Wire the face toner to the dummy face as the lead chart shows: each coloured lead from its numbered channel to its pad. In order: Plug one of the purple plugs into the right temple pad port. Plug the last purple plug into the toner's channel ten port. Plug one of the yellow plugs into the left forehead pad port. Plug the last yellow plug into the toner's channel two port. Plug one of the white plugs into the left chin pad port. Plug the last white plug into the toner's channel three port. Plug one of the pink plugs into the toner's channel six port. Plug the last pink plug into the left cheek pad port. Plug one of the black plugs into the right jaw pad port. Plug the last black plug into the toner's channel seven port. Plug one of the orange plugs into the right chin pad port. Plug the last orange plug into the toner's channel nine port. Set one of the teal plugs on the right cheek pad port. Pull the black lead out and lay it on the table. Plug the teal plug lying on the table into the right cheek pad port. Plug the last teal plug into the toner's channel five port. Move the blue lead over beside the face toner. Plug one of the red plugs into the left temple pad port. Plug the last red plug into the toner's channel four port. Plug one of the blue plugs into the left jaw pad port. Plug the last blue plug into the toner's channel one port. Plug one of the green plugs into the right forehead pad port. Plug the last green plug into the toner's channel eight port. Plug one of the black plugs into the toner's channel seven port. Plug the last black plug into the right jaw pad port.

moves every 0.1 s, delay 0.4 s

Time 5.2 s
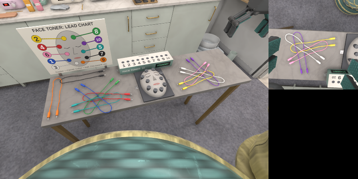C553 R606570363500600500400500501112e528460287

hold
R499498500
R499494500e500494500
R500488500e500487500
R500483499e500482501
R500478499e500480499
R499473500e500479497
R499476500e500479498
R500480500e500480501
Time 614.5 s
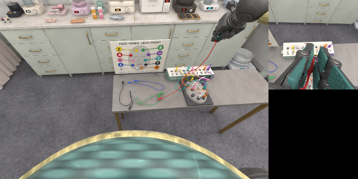C553 R595586389519577562596500471011e670540270

R453477498e473470526
R454475498e472470523
R456474498
R462477499
R468479500
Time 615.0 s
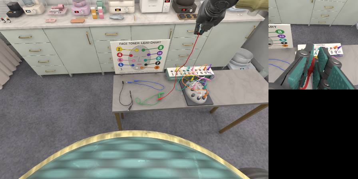C553 R569574389519577562596500471011e657522286

R471478505
R473477509
R472481512
R472486512
R473492512
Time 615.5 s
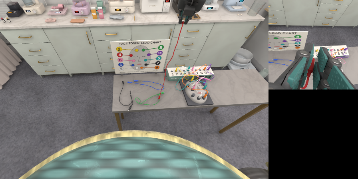C553 R551563389519577561596500471011e646510294

R473496512
R473499512e477495519
R472500512
R473502513
R473504512
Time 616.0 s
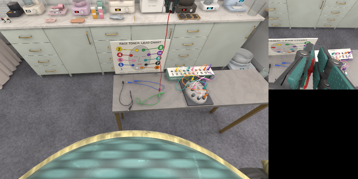C553 R536555395519577561596500471011e632500302

R473507511
R473510512
R472513512
R474516511
R484519506
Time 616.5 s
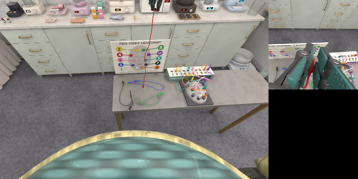C553 R522556402519577561596500471011e618497312

R497522502
R511526500
R521529500
R529533501498499501500e527521500
R534537501495498501500e533526498
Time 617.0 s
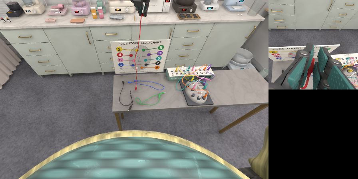C553 R510565408519577562596500471011e606498321

R538537502491496502500
R540536503486494503500
R540535503484493504500
R539535503483493504500
R538535503483493503500
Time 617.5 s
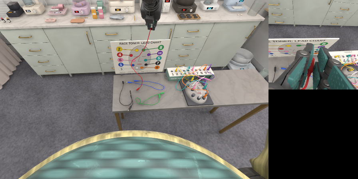C553 R524583408516580558596500473011e617507322

R538536502483493502500
R539536501483493502500
R539535500483492501500
R540535499483492500500e513527501
R539534498483493500500
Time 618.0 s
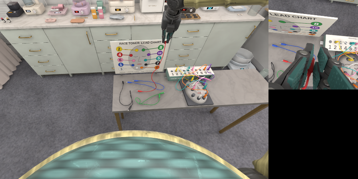C553 R548605410504595530599500487011e636526318

R539534497483493500500
R539534496484493499500
R540534495484493498500
R540534494483493498500
R539535493483492497500
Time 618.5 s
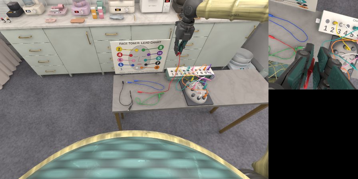C553 R568622409499600501600501500011e642538318

R537536493484492497500
R534538493487494497500
R529540494491496497500
R520541496495498498500e498523507
R509538498
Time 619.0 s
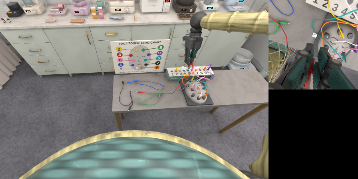C553 R590642405504595470599501514011e642548322

R502531499
R499522500
R499510500
R499502499
R499500499
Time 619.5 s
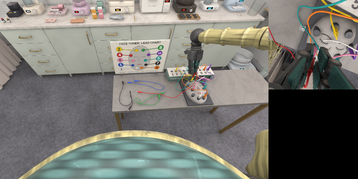C553 R602664403508590458598501519011e640560327

hold
hold
R498502503
R498506505
R498515504
